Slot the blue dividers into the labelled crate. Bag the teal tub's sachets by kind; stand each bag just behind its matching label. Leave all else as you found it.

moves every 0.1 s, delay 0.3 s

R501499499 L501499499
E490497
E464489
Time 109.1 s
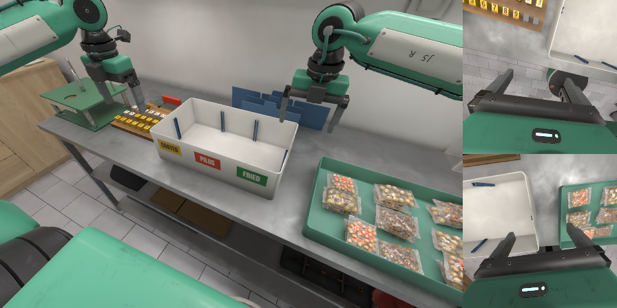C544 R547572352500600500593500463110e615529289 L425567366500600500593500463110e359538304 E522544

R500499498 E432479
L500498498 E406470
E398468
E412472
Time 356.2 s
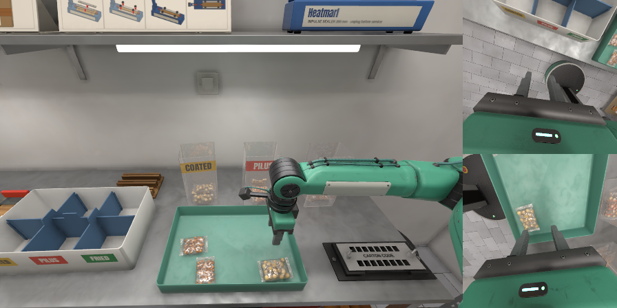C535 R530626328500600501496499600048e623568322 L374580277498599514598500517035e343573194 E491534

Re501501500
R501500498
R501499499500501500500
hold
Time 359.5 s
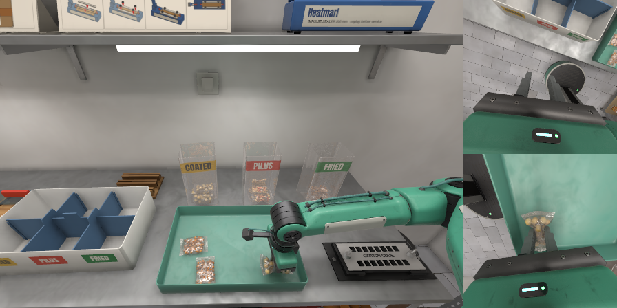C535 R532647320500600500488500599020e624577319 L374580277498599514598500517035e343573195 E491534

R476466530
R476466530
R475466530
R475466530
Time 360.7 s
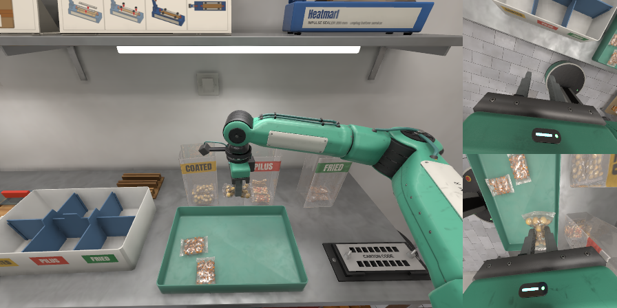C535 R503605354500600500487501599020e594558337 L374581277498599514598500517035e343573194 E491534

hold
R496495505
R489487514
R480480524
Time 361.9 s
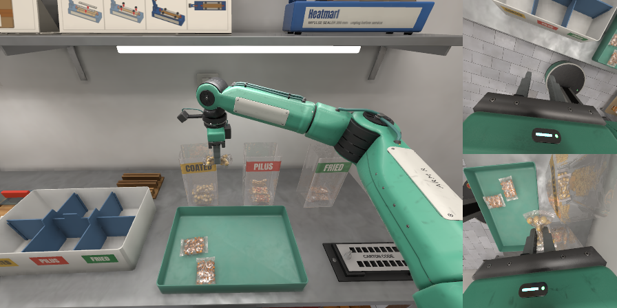C535 R485589374500600499486501599013e571549341 L374581277498599514598500517035e343573194 E491534

R477501529
R486501518
hold
hold
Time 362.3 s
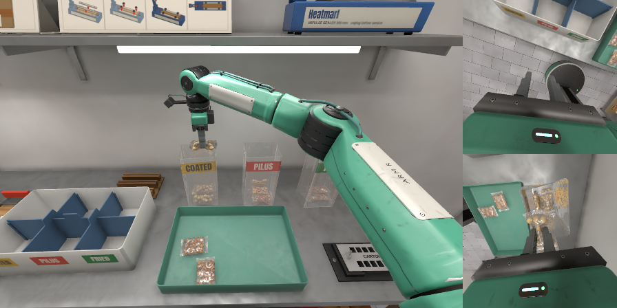C535 R472586390500600499486501599013e549546340 L374581276498599514598500517035e343573194 E491534

hold
hold
hold
hold
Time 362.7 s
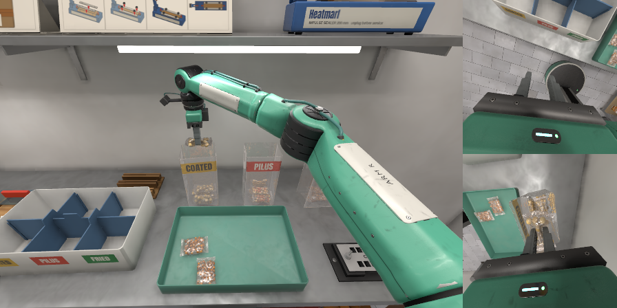C535 R468587395500600500486500599013e541546339 L374581276498599514598500517035e344573194 E491534

hold
hold
hold
hold
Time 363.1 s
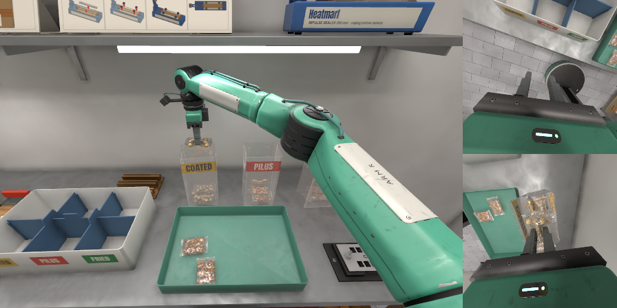C535 R468587395500600500486500599013e541546339 L374581276498599514598500517035e344573194 E491534

R501499499
R501500499
R501506497
R501515495500499500500
R501526496
R501535498
R502538499
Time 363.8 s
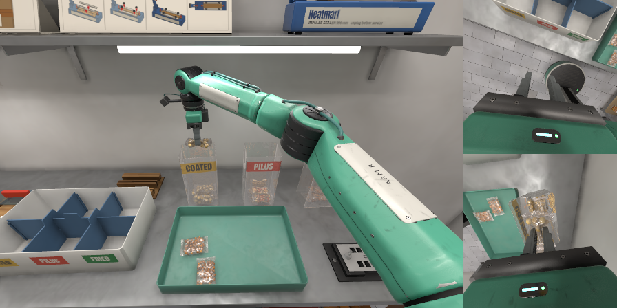C535 R468588395500600500486500599013e541547339 L374581276498599514598500517035e344573194 E491534

R502536499e501517501
R501527498
R501518498501500501535
R501509499
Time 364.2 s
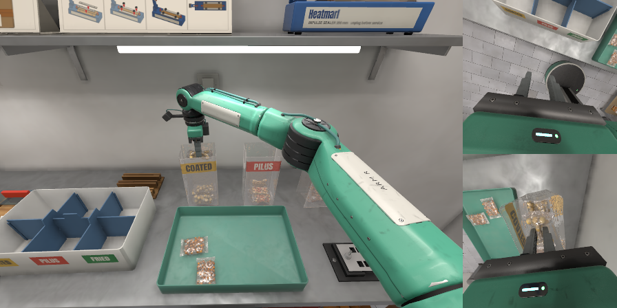C535 R467602394500600500485500599013e543555340 L374581277498599514598500517035e343573194 E491534

R502503499500500500500
hold
hold
hold
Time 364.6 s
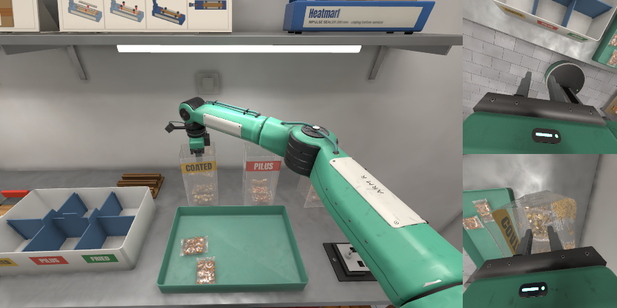C535 R467611394500600501486499599043e545559341 L374580276498599514598500517035e343573194 E491534

hold
hold
R501497499
R501484499
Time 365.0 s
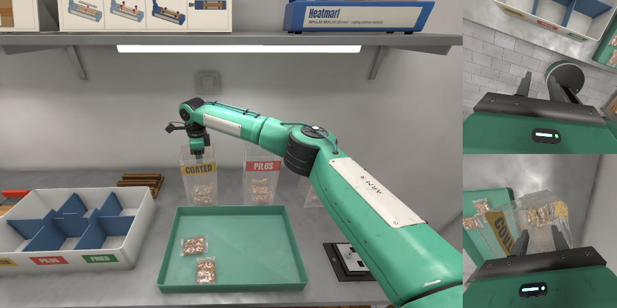C535 R468611394500600500486500599048e544559341 L374581276498599514598500517035e343573194 E491534

R501468499
R501459499
R501458498
R501463499
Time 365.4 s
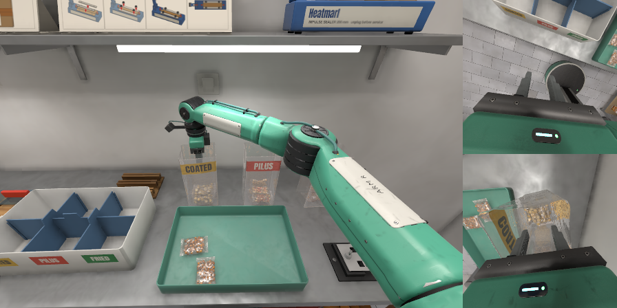C535 R467608394500600500486500599048e544558340 L374581276498599514598500517035e343573194 E491534

R502468499e491482497
R502481499e495487497
R502492499
hold
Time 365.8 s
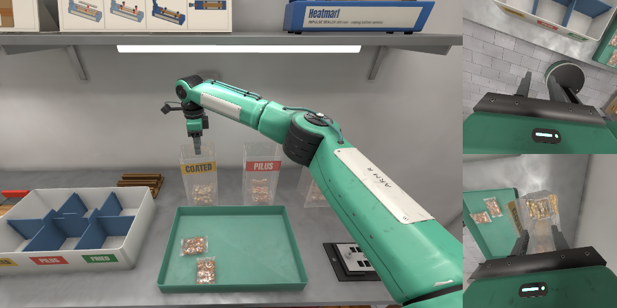C535 R467592394500600500485500599048e542550340 L374580276498599514598500517035e343573194 E491534

hold
hold
hold
hold
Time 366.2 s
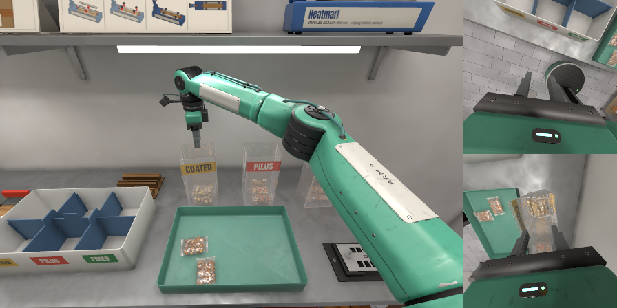C535 R467587394500600500485500599048e542546339 L374581277498599514598500517035e343573194 E491534

R502499498
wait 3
R501500485500501500500
R501500470
R501500458500501500500
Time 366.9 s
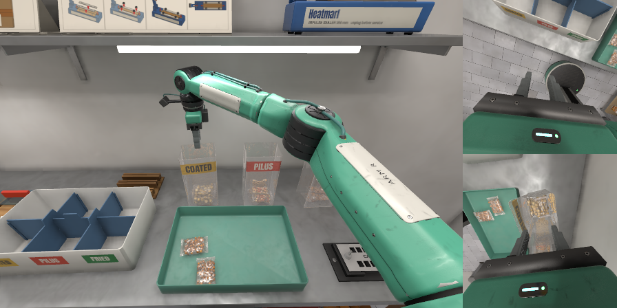C535 R468587394500600500485500599048e542546339 L374581276498599514598500517035e343573194 E491534

R501501452500502501500
R500506450500502501500e519504503
R499513451499502500500e514506502
R499523455499502500500e511511502
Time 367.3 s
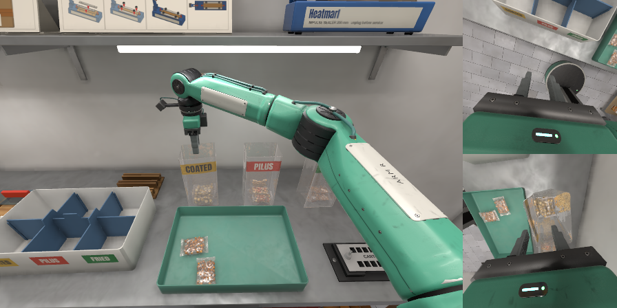C535 R468587384500600501487499599048e549547340 L374581276498599514598500517035e343573194 E491534

R500532461499503500500
R501538467
R500541470499502500500
R500542472500502500500
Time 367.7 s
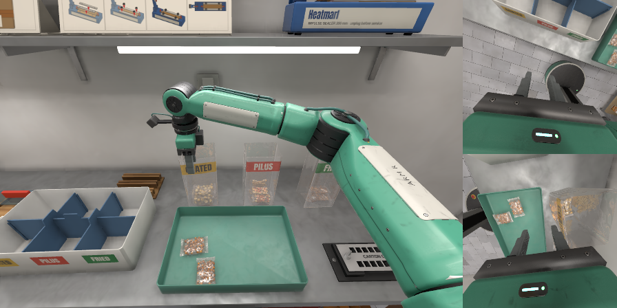C535 R467593364500600501490499599048e557550342 L374581277498599514598500517035e343573194 E491534

R500542472500502500500e502520501
R500541472500502501500
R500540473499502501500
R501536476
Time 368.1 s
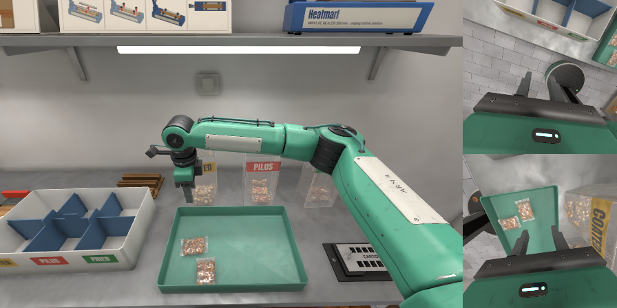C535 R467611351500600501493499600048e560560342 L374581277498599514598500517035e343573194 E491534

R501529480500501500500
R501518487
R500508493
hold
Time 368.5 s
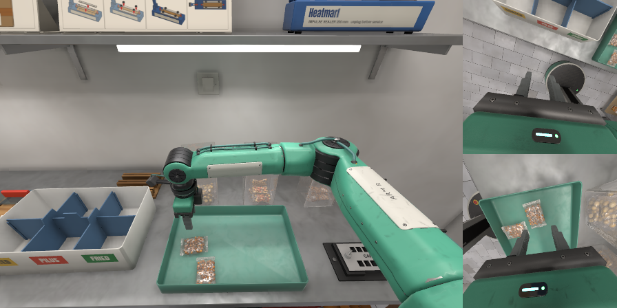C535 R467627340500600500496500600048e560568342 L374580277498599514598500517035e343573194 E491534

R501500499
hold
hold
hold
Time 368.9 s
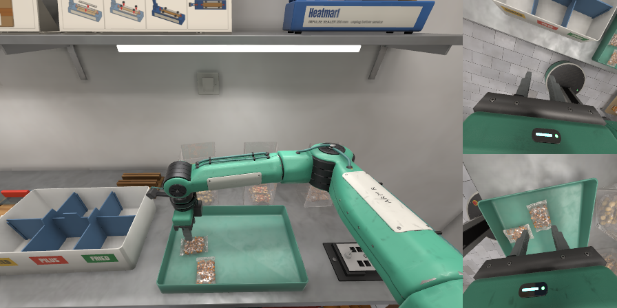C535 R467633337500600500497500600048e560571342 L374580277498599514598500517035e343573194 E491534

hold
hold
R501499500
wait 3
R502517500500494500500
R503534502500488500500
R503540501500490500500e498519497
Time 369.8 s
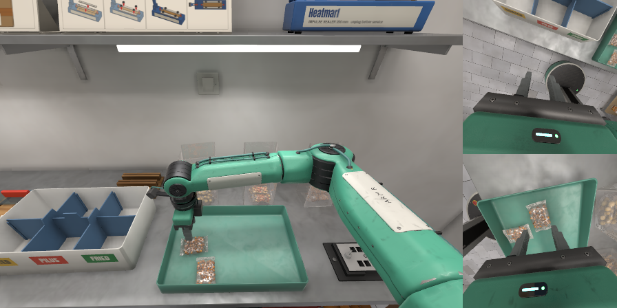C535 R467633337500600500497500600048e560571342 L374580277498599514598500517035e343573194 E491534

R502536500e497516497
R501533499
R501529499
R501517499
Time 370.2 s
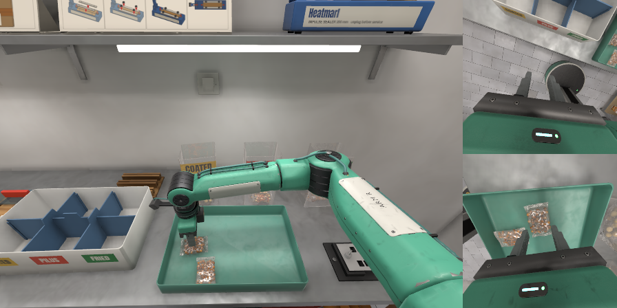C535 R467645338500600500485500599048e560577341 L374581277498599514598500517035e343573194 E491534

hold
hold
R501500500500500500490
R501500500500500500490
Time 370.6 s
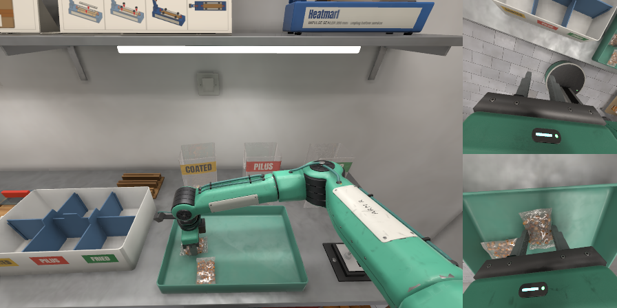C535 R467657338500600500485500599048e559583340 L374581277498599514598500517035e343573194 E491534

R501500499500500500490
R502500499500501500490
R502499499500501500490
R501499499500500500490
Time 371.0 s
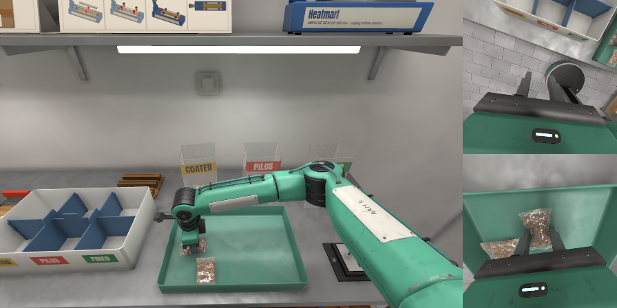C535 R467657338500600500484500599038e559584340 L374581277498599514598500517035e343573194 E491534

hold
hold
hold
hold
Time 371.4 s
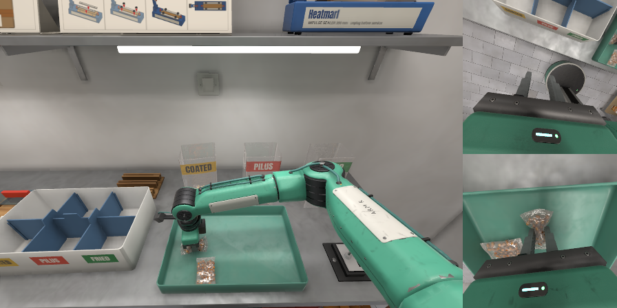C535 R467657338500600500485500599020e559584340 L374581277498599514598500517035e343573194 E491534

R501500500
hold
R501497499
R501486499
R502473500
R506465502
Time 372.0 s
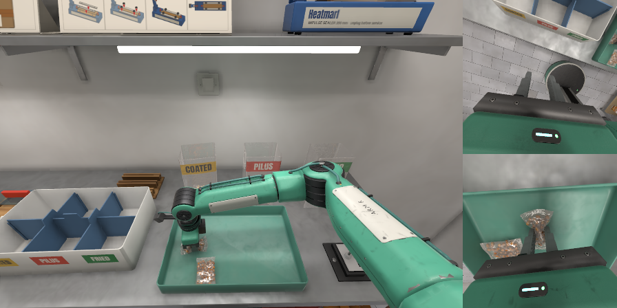C535 R467657338500600500485500599019e559584340 L374581277498599514598500517035e343573194 E491534

R512463505e513477504
R524464510
R534466514500501500500
R540469516
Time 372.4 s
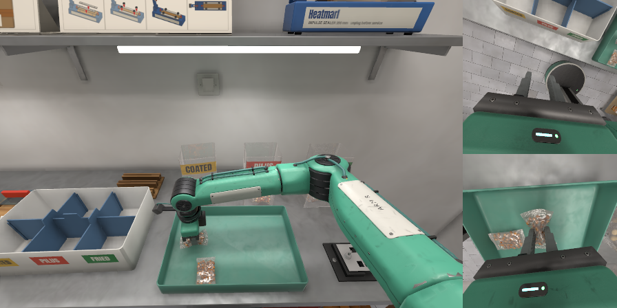C535 R469646339500600500485500599019e560579341 L374581277498599514598500517035e343573194 E491534

R541470517500501500500
R541470517
R541470517500501500500
R540470517e534481492
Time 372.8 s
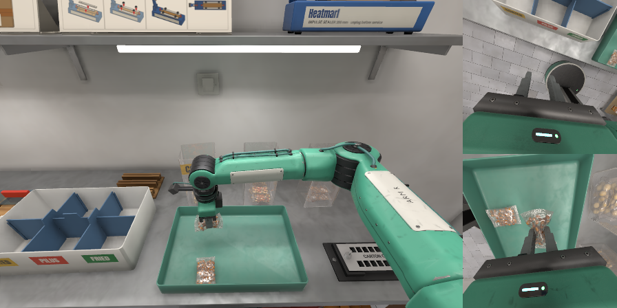C535 R483631345500600500486500599019e574570341 L374580277498599514598500517035e343573194 E491534

R541470518500501499500
R541470517
R540470517499501500500
R540470517
